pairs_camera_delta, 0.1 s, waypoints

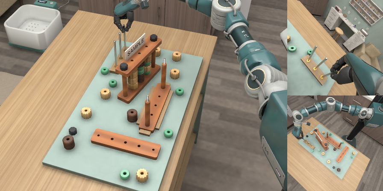R -79 -278 1537, 0 69 72, -100 -2 2, 0, tips 15 38 125, 24 52 126, 6 52 125, -10 41 62, -21 40 56. Base. Camera 1064, 0 -69 -72

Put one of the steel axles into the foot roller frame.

position x=+2 y=+1 z=-1 rotation rx=+0.1 ry=-0.1 rz=-0.2 thumb thumb_x=+0 thumb_y=+4 thumb_z=-1 index index_x=-1 index_y=-2 index_z=-1 middle middle_x=+0 middle_y=-1 middle_z=-1 ring ring_x=+0 ring_y=+0 ring_z=+0 little little_x=+0 little_y=+0 little_z=+0 | base forward=+0 left=+0 turn_left=+0.0
